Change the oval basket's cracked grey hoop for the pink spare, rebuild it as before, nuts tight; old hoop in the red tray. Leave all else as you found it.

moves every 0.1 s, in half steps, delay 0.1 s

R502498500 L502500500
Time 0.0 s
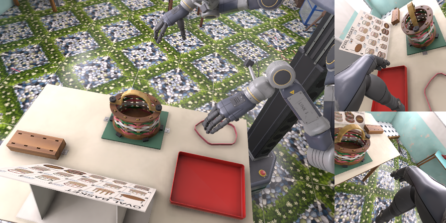C551 R512638461500600500404500474096t515488623i521606624m504606625r487607622l472604602e563633526 L554651363500600500596500527096t515512623i521394624m504394625r487393622l472396602e630644328

Rm500498500
Ri498500500m500481499r500489501l500498501
Ri496500500m500456485r500458494l502476507
Ri495500500m502444462r502436467l506446496 L502498502
Rm502458456r503448447l507438468
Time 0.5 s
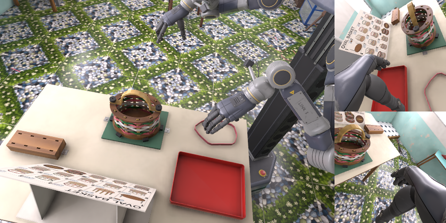C551 R512638461500600500404500474081t515488623i517606624m504562610r488564614l474578609e563633526 L554652363500600500596500527096t515512623i521394624m504394625r487393622l472396602e630644328

Ri498500500m502481468r502475456l504462454
Rl502488462
Rm500499494l500500484
Rm500500495r500501495l501500494
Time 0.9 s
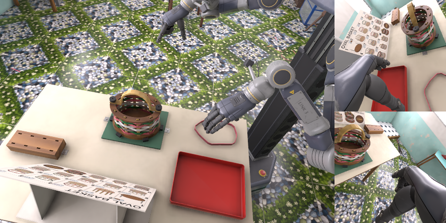C551 R512638461500600500404500474072t515488623i516605624m506543578r490539571l479539562e563633526 L554651363500600500596500527096t515512623i521394624m504394625r487393622l472396602e630644328

Rl500500498 Lm500502500
Li498500500m500519499r500511501l500502501
Li496500500m500544485r500542494l502524507
Li495500500m501556462r502564467l506554496
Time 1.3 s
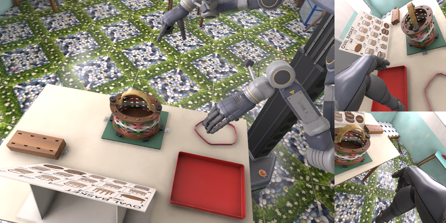C551 R512638461500600500404500474072t515488623i516605624m506543574r490540566l478539560e563633526 L554651363500600500596500527092t515512623i519394624m504415623r487409622l472402605e630644328

Lm502542456r503552448l507562468
Li498500500m502519468r502525456l504538454
Lm501504487l502512463
Lm501501494r500500495l500499483
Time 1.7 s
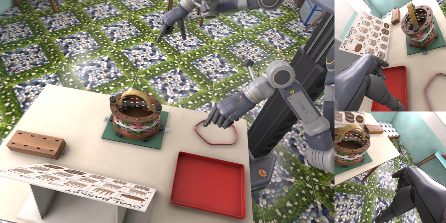C551 R512638461500600500404500474072t515488623i516605624m506543574r490540566l478539560e563633526 L554651363500600500596500527071t515512623i516395624m506457579r490461571l478461566e630644328

Lm500500495r500499495l501500494
R502494502 L502494500l500500498
R502480502e500482500 L502480500e500482500
R502464500e500464500 L502462500e500464500
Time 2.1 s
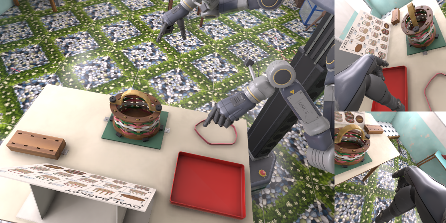C551 R512636461500600500404500474072t515488623i516605624m506543574r490540566l478539560e563631526 L554650363500600500596500527072t515512623i516395624m506457574r490460567l478461560e629642328

R502450500e498454498 L502450500e498454498
R504448500e494452498 L504448500e494452498
R502452500e496454498 L502452500e496454498
R502460500e502460500 L502460500e502460500
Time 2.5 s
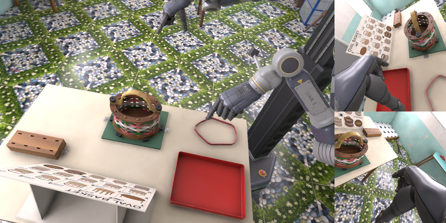C551 R512627461500600500404500474072t515488623i516605624m506543574r490540566l478539560e562623526 L554640363500600500596500526072t515512623i516394624m506457574r490460567l478461560e629635328

R502474500e506470500 L502474500e508468504
hold
hold
hold
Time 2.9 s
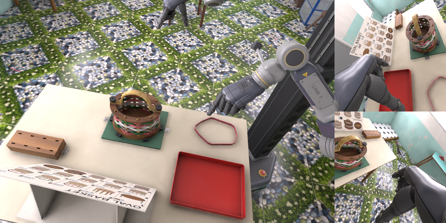C551 R512622461500600500404500474072t515488623i516605624m506543574r490540566l478539560e563617526 L554636362500600500596500527072t515512623i516394624m506457574r490460567l478461560e630628328

hold
hold
R528510478500496500500t500506502i500494502 L500498536500506500500t500494502i500506502
R556524454500492500500t500512501i500489501 L498500574500514500500t500488501i500511501
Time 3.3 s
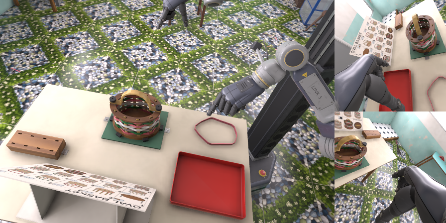C551 R514623459500600500404500473070t515489623i516604624m506543574r490540566l478539560e563618525 L554636365500600500597500525070t515511623i516395624m506457574r490460567l478461560e628628328

R570532440500488502500i500488501 L496500594500518502500i500512501
R574532436500486502500t500511500i500489500e500522474 L496500600500518502500t500489500i500511500e434492520
R578534434500488500500t500511500i500489500e496518470 L498502592500516500500t500489500i500512500e434488520
R576534434500488500500t500513500i500488500e494520466 L498500574500512500500t500487500i500512500
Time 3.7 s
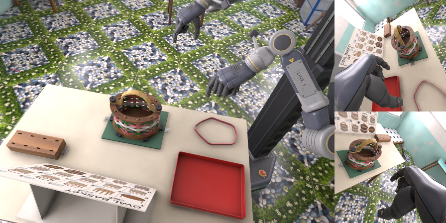C551 R529631445499600500407500464048t515504624i516589626m506543574r490540566l478539560e563623519 L553636386500600500599500512047t515496624i516412626m506457574r490460567l478461560e614627333

R568530442500488500500t500512500i500488500e494518464 L500500542502508500500t500488500i500512500
R556524452500490500500t500511500i500488500e494514470 Lt500489500i500512500
R534514472t500510500i500489500 Lt500490500i500511500
Rt500509500i500495500 Lt500491500i500505500
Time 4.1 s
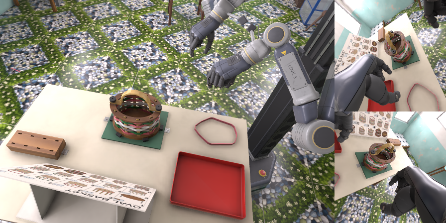C551 R541636435499600500409499458026t515518625i516573626m506543574r490540566l478539560e562626513 L553636391500600500600500509025t515482625i516427626m506457574r490460567l478461560e611626334

R502500500t500499500 Lt500502500
Rt501511498i501485497m500500499r500501498l501501499 Lt501488497i501515496m500500499r500500498l501500498
Rt500502500i499497500m500500501r500501500l501500500 Lt500498500i499502500m500500501r500500499l501500500
Rt501516496i501486496m500500499r500500499l500500499 Lt501484497i501514497m500500499r500500499l500500499
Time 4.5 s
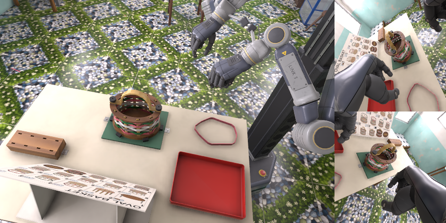C551 R541636435499600500409499458012t516526624i516563624m506543573r490541565l479539559e562626513 L553636391500600500600500509012t516474623i516437624m506457574r490460565l479461559e611626334

Rt499498501i499506501m500500501r500500501l500500501 Lt502470489i504526489m500500497r500500497l500500498
R504498502 L504498500t499503501i499495501m500499500r500500501l500500501
Lm500500502l500500501
Lt499516504r500500502
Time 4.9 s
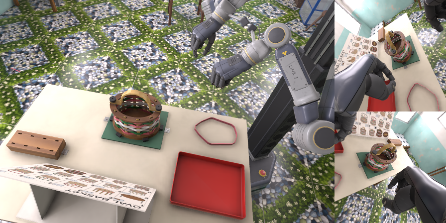C551 R541636435499600500409499458016t515525625i515568625m506543574r490540566l479539560e562626513 L553636391500600500600500509007t515469623i516437624m506456573r490460566l479461559e611626334

R502498500t500499500 Lm500500501
hold
hold
B501499501
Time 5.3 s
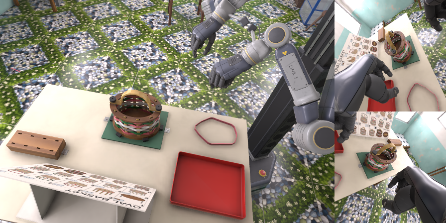C551 R541636435499600500409500458017t515524625i515569625m506543574r490540566l479539560e562626513 L553636391500600500600500509017t515476624i515431625m506456575r490460566l478461560e611626334

B502495506
B505488512
L500498504 B507481519
B510476524
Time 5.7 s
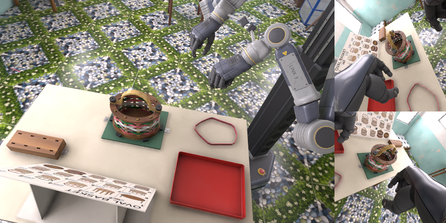C551 R539636435499600500410499456017t515524625i515569625m506543574r490540566l479539560e559626513 L552636391500600501599500511017t515476624i515431625m506456575r490460566l478461560e611626336

L498498506498500500500 B513470530
B516465536
L500500502 B518460542
B520456546
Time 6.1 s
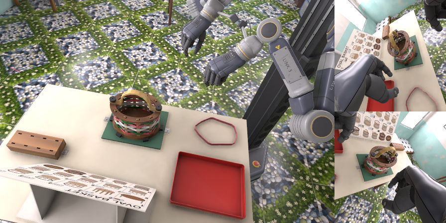C551 R529636436499600500416500446017t515524625i515569625m506543574r490540566l479539560e539626516 L547636394500600500597500523017t515476624i515431625m506456575r490460566l478461560e612626346

B522451551
B524447555
B526444559
B528441562
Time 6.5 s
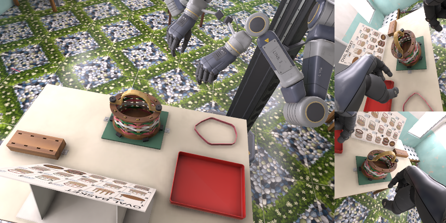C551 R514636435499600500426499433017t515524625i515569625m506543574r490540566l479539560e511626516 L539636397500600500592500538017t515476624i515431625m506456575r490460566l478461560e611626360

B529439564
B530437566
B531436568
B531435569
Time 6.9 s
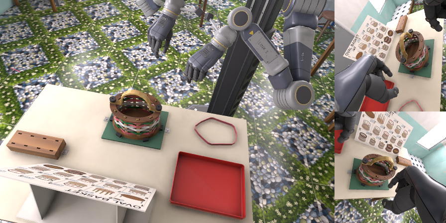C551 R497636431499600500441500419017t515524625i515569625m506543574r490540566l479539560e478626509 L529636398500600500583500556017t515476624i515431625m506456575r490460566l478461560e607626377

B531434569
B531434568
B531436567
B530437566
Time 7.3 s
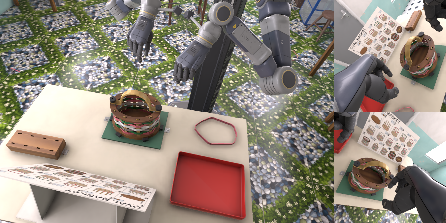C551 R480636423500600500459499409017t515524625i515569625m506543574r490540566l479539560e446626496 L518636398500600500569500572017t515476624i515431625m506456575r490460566l478461560e599626393

B528439564
B527442562
B526445558
B524448555
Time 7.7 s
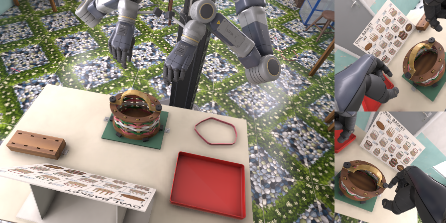C551 R467636413500600500477499403017t515524625i515569625m506543574r490540566l479539560e419626478 L509636395500600500555500584017t515476624i515431625m506456575r490460566l478461560e590626406

B522451551
B520456546
B518461540
B515466535
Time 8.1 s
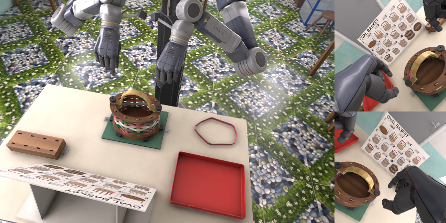C551 R458636404500600500491500400017t515524625i515569625m506543574r490540566l479539560e402626461 L503636392500600500542500591017t515476624i515431625m506456575r490460566l478461560e581626414

B512471530
B510477524
B507483518
B504489511
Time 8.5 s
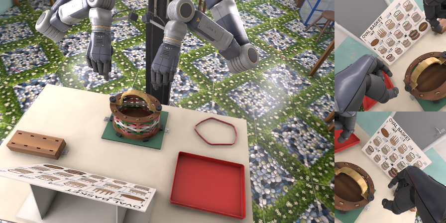C551 R454636398500600500499500400017t515524625i515569625m506543574r490540566l479539560e394626451 L500636390500600500535500594017t515476624i515431625m506456575r490460566l478461560e576626418

B502495505
hold
hold
hold
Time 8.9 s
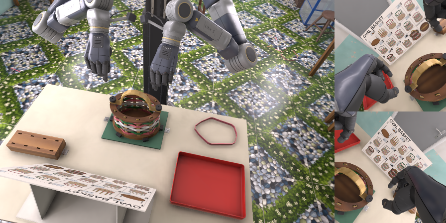C551 R454636398500600499500499400017t515524625i515569625m506543574r490540566l479539560e393626450 L500636390500600500534500594017t515476624i515431625m506456575r490460566l478461560e575626418

hold
hold
R500522502500514500500t501498500i500503500 L500522502500514500500t500502500i500497500
R502546502500530500500 L502546500500530500500
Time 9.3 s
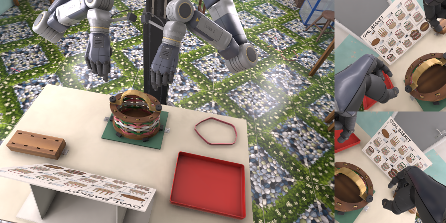C551 R454638398500600500496500400018t515524625i515570625m506543574r490540566l479539560e394627451 L499638390500600500538500592018t515476624i515430626m506456575r490460566l478461560e577627420

R506556502500536500500t500498500 L506556500500536500500t500502500
R506554502500534500500 L506554502500536500500
R504556502500534500500e524524508 L504554500500536500500e534510548
R502556502500536500500e524522508 L502554500500536502500e530504540
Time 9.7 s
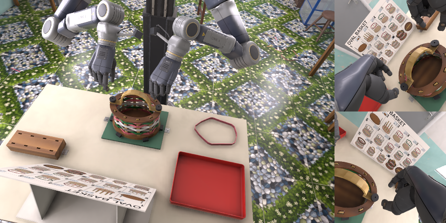C551 R455650398500600500470500405020t515522625i515572625m506543574r490540566l479539560e399634453 L500650390501600500562499579020t515478624i515428626m506456575r490460566l478461560e584631432

R502554502500534500500e528524508 L502554500500534502500e526500534
R502552502500532500500e526522508 L502552500500532500500
R502542502500520500500 L502542500498520500500
R502532500500508500500 L502532502498508500500
